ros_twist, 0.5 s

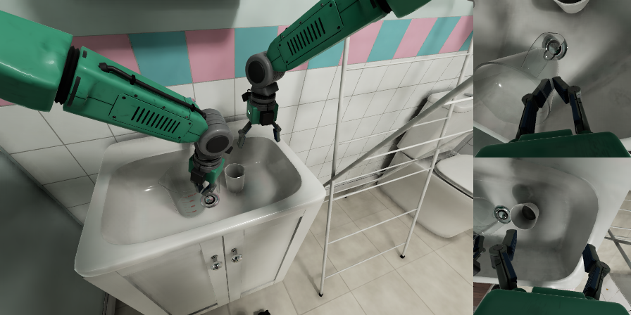R 562 -208 187, 0 0 -100, 0 -100 0, 104. L 485 -16 111, 14 19 -97, -60 -77 -24, 6. Base. Head -15 41. Camera 126 -23 542, 72 -19 -67, -25 -97 0

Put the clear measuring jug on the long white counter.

right_twist: {linear: {x: 0.000, y: 0.000, z: 0.000}, angular: {x: 0.00, y: 0.00, z: 0.00}}
right_gripper: {position: 0.104}
left_twist: {linear: {x: -0.031, y: 0.051, z: 0.148}, angular: {x: -0.01, y: 0.01, z: 0.00}}
left_gripper: {position: 0.000}
cmd_vel: {linear: {x: 0.000, y: 0.000}, angular: {z: 0.000}}
head: {pan: 0.00, tilt: 0.00}
